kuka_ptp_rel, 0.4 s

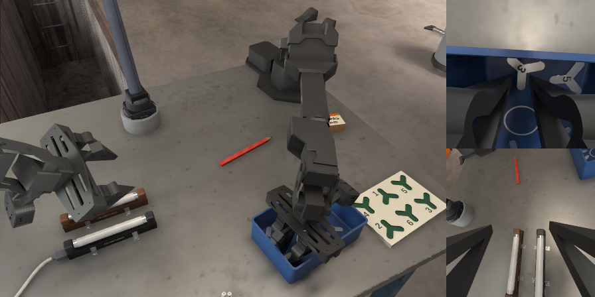R joints 32 4 109 50 66 106, 313 -142 168, -24 68 -70, 96 4 -29, 66. L joints 39 57 37 5 80 129, 520 81 16, 2 -12 -99, -100 -2 -2, 20. Camera 740 -198 598, -62 38 -69, 52 85 0

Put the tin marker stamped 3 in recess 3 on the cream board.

L: PTP_REL {A1 0.19, A2 -0.07, A3 0.18, A4 0.09, A5 -0.57, A6 -0.23}
L: GRIP(5.2)
